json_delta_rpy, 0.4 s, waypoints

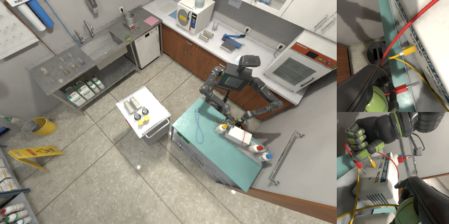R 557 104 135, 62 7 -78, 22 94 26, 72, tips 15 -12 123, 16 106 124, 7 43 74, -10 40 66, -21 39 60. L 455 197 51, 8 -65 -75, 3 -75 66, 0, tips 17 -37 106, 19 -53 108, 7 -45 62, -10 -43 56, -22 -42 50. Base. Camera 1235 -370 1513, -38 -14 -91, -37 93 1

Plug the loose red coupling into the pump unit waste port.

{"right": {"position": {"x": 0.1, "y": 0.0, "z": -0.1}, "grip": 0.74, "thumb": {"thumb_x": 0.0, "thumb_y": -0.1, "thumb_z": 0.0}, "index": {"index_x": 0.0, "index_y": -0.3, "index_z": 0.2}, "middle": {"middle_x": 0.0, "middle_y": 0.0, "middle_z": 0.1}, "ring": {"ring_x": -0.1, "ring_y": 0.5, "ring_z": -0.5}, "little": {"little_x": 0.5, "little_y": 0.1, "little_z": -0.8}}, "left": {"position": {"x": 11.9, "y": 0.0, "z": 0.3}, "thumb": {"thumb_x": 3.1, "thumb_y": -14.8, "thumb_z": -8.1}, "index": {"index_x": 3.5, "index_y": 13.6, "index_z": -9.0}, "ring": {"ring_x": -0.1, "ring_y": -0.1, "ring_z": -0.1}, "little": {"little_x": 0.3, "little_y": 0.0, "little_z": -0.1}}, "base": {"forward": -0.1, "left": 0.1, "turn_left": 0.0}}
